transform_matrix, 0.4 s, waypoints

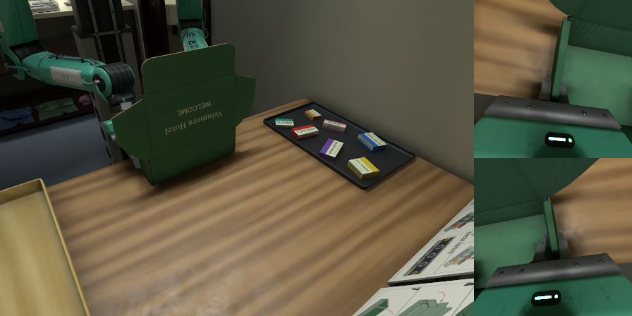R 458 -106 795, 39 3 -92, 4 -100 -2, 20. L 428 138 782, 39 1 -92, 3 -100 0, 9. Base. Camera 1086 -279 1279, -64 48 -61, 58 81 4
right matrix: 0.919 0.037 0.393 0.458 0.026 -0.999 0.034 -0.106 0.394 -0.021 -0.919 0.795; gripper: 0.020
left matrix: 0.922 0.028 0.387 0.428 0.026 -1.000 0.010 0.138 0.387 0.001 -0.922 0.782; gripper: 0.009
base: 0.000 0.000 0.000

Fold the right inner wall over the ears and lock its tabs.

right matrix: 0.920 0.037 0.390 0.459 0.015 -0.998 0.059 -0.108 0.391 -0.048 -0.919 0.792; gripper: 0.000
left matrix: 0.919 0.018 0.393 0.426 0.017 -1.000 0.005 0.138 0.393 0.002 -0.920 0.772; gripper: 0.001
